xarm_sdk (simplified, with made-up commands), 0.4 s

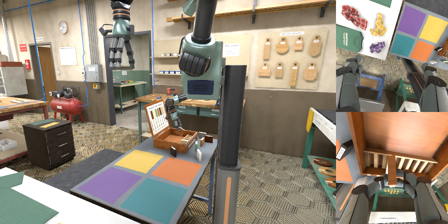R 219 -458 959, -34 -2 -94, 0 -100 2, 11, tips 0 -14 145, 12 14 147, -12 13 147. L 314 326 1462, 0 0 -100, 0 -100 0, 126, tips 0 75 145, 12 -74 147, -12 -74 147. Base. Camera 23 971 1458, 19 -95 -24, -98 -20 0
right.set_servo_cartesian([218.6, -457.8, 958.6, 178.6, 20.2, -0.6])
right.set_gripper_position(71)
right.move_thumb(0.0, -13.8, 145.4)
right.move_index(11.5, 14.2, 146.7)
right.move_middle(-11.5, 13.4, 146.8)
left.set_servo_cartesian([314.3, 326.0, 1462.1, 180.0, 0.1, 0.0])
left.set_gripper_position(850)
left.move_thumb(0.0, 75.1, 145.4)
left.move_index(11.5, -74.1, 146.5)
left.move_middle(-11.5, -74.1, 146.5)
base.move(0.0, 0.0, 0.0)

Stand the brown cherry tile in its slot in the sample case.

right.set_servo_cartesian([203.6, -506.2, 942.6, 179.7, 29.4, -8.9])
right.set_gripper_position(0)
right.move_thumb(0.0, 2.3, 138.1)
right.move_index(11.5, 1.9, 141.9)
right.move_middle(-11.5, -0.4, 141.0)
left.set_servo_cartesian([314.4, 326.3, 1462.1, 180.0, 0.1, 0.0])
base.move(-0.1, -0.1, 0.0)
